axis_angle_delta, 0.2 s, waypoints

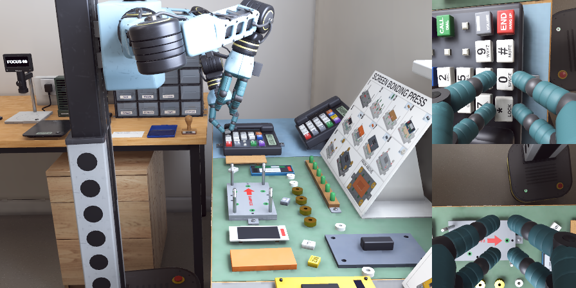R 266 -296 232, -31 4 -95, 13 99 0, 6, tips 19 -11 131, 19 11 131, -19 11 131, -19 -11 131. L 323 69 63, 17 -33 -93, -97 12 -22, 13, tips 19 15 131, 19 -15 131, -19 -16 131, -19 16 131. Base. Camera 110 -1344 501, 12 94 -33, 99 -13 -2

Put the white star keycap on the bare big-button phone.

right position: 0.0 0.0 0.0; gripper: 0.6; thumb: 0.0 0.1 0.0; index: 0.0 0.0 0.0; middle: 0.0 0.0 0.0; ring: 0.0 0.0 0.0
left position: 0.0 0.0 -0.4; rotation: -0.02 -1.00 -0.03 0.4; gripper: 1.3; thumb: 0.0 0.1 0.0; index: 0.0 0.0 0.0; middle: 0.0 0.5 -0.2; ring: 0.0 -0.5 -0.2
base: 0.0 0.0 0.0
